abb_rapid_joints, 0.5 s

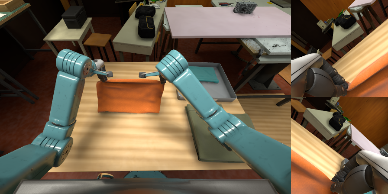R joints 48 9 -43 110 -1 -107 52, 534 -82 902, 8 -2 -100, 98 -20 8, 0, tips 16 40 125, 21 52 126, 5 48 125. L joints 36 13 -18 117 3 -100 26, 546 197 901, 8 1 -100, -99 -11 -9, 0, tips 12 -41 124, 21 -47 125, 3 -50 125. Torso joints 259. Base. Head 0 55. Camera 160 0 1302, 57 0 -82, 0 -100 0
T_ROB_R: MoveAbsJ [47.8,8.6,-43.2,110.4,-1.4,-107.4,51.6], vmax, fine, tool0;
T_ROB_R: g_MoveTo 0.0;
T_ROB_R: Set_thumb [15.6,40.4,124.7];
T_ROB_R: Set_index [21.3,52.1,125.9];
T_ROB_R: Set_middle [4.9,48.3,125.2];
T_ROB_L: MoveAbsJ [36.2,12.9,-17.7,116.7,3.4,-99.6,25.8], vmax, fine, tool0;
T_ROB_L: g_MoveTo 0.0;
T_ROB_L: Set_thumb [11.7,-41.1,124.5];
T_ROB_L: Set_index [21.4,-46.9,124.5];
T_ROB_L: Set_middle [3.3,-50.4,125.2];
Set_torso [258.6];
Set_base [0.0,0.0,0.0];
Set_head [0.0,55.0];

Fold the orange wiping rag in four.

T_ROB_R: MoveAbsJ [60.5,10.9,-46.6,107.6,7.8,-109.2,55.2], vmax, fine, tool0;
T_ROB_R: Set_thumb [19.1,74.6,107.2];
T_ROB_R: Set_index [19.2,28.9,114.4];
T_ROB_R: Set_middle [5.0,36.7,118.6];
T_ROB_L: MoveAbsJ [44.7,12.3,-16.5,116.1,5.7,-104.5,23.4], vmax, fine, tool0;
T_ROB_L: g_MoveTo 0.5;
T_ROB_L: Set_thumb [19.3,-75.7,106.5];
T_ROB_L: Set_index [18.7,-27.0,113.8];
T_ROB_L: Set_middle [4.9,-39.1,118.5];
Set_base [-0.1,-0.1,0.0];
Set_head [-0.1,55.0];
